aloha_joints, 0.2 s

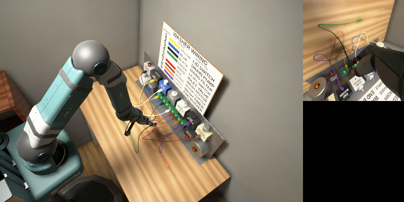R joints 5 38 134 -29 -106, 521 -78 215, 57 -63 -53, 26 75 -61, 0, tips 15 37 124, 16 57 125, 6 45 64. Torso joints 860. Base. Camera 110 -425 1134, 44 40 -80, 73 -68 7
[0.087, 0.659, 2.331, -0.510, -1.849, 0.00, 0.015, 0.037, 0.124, 0.016, 0.057, 0.125, 0.006, 0.045, 0.064, 0.860, 0.000, 0.000, 0.000]

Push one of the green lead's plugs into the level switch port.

[0.088, 0.720, 2.146, -0.336, -1.967, 0.00, 0.019, 0.062, 0.113, 0.021, 0.033, 0.114, 0.006, 0.044, 0.063, 0.860, 0.000, 0.000, 0.000]
